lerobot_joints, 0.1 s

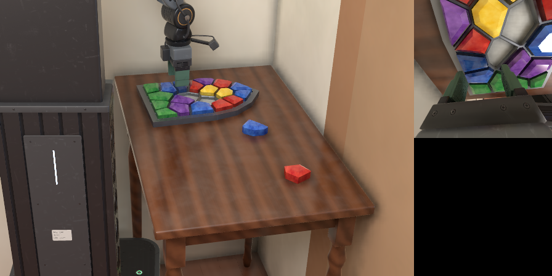R joints 59 19 132 0 28 18, 231 -284 843, 0 -1 -100, -97 -24 0, 67. Torso joints 460. Base. Camera -1548 -253 1680, 86 -6 -50, -5 -100 3
{"j1.pos": 58.9, "j2.pos": 18.8, "j3.pos": 132.3, "j4.pos": -0.4, "j5.pos": 28.2, "j6.pos": 17.8, "grip.pos": 71, "t1.pos": 460.1, "forward.pos": 0.0, "left.pos": 0.0, "turn_left.pos": 0.0}

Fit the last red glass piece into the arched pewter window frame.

{"j1.pos": 66.7, "j2.pos": 17.7, "j3.pos": 131.0, "j4.pos": -0.3, "j5.pos": 30.9, "j6.pos": 10.1, "grip.pos": 69, "t1.pos": 460.0, "forward.pos": 0.2, "left.pos": 0.0, "turn_left.pos": 0.0}
